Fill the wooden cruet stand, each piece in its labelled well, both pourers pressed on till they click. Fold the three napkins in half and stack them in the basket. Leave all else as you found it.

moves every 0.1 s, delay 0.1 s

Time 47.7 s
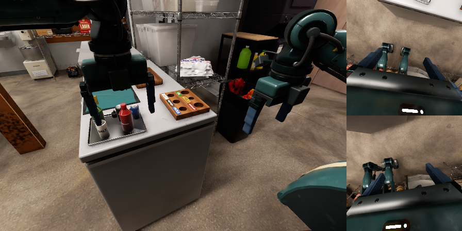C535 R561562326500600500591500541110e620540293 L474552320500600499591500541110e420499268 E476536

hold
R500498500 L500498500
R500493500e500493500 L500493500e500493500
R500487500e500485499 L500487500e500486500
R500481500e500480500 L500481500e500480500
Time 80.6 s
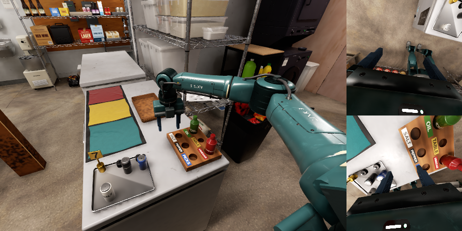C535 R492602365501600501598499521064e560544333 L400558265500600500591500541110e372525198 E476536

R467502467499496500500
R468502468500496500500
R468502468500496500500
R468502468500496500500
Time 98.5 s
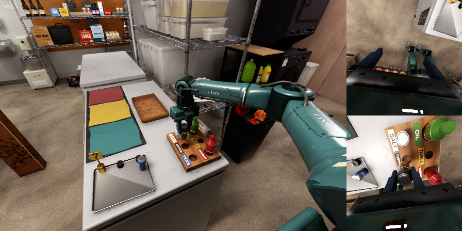C535 R514613374500600500591500541035e574549330 L400559265500600500591500541110e372525198 E476536

R500524500
R499517500
R500509500
hold
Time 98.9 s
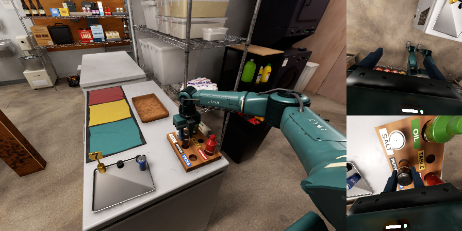C535 R514622375500600500591500541035e573553330 L400559265500600500591500541110e372525198 E476536

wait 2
R500501499
R501503499
R501505499
R501506499
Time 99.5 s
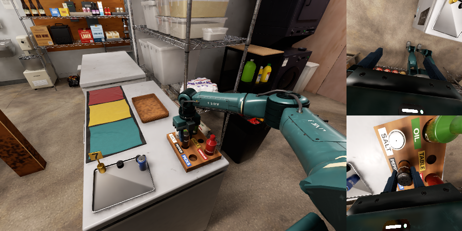C535 R514623374500600500591500541035e573553330 L400559265500600500591500541110e372525198 E476536

R500506500
R500506500
R500507500
R500507500
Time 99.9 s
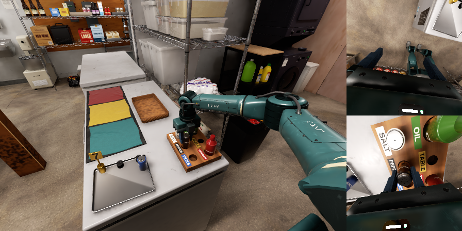C535 R515626374500600500591500541035e573554329 L400559265500600500591500541110e372525198 E476536

R500507500
R500506500
R500506500
R500505500
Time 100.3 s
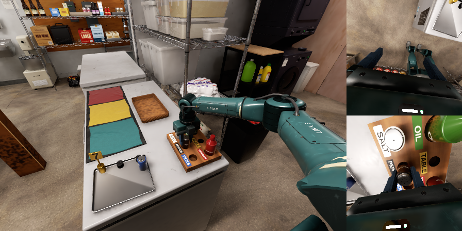C535 R515629374500600500591500541035e572556329 L400559265500600500591500541110e372525198 E476536

R500504500
R500502500
R500501500
hold
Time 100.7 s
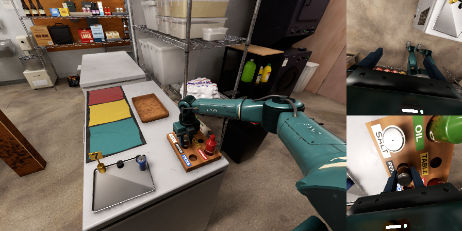C535 R514630374500600500591500541035e572556329 L400559265500600500591500541110e372525198 E476536

hold
R500500500500500500520
hold
hold
hold
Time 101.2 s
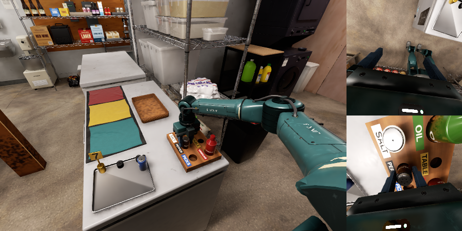C535 R514630374500600500591500541052e572556329 L400559265500600500591500541110e372525198 E476536

hold
hold
R500490500
R500479500
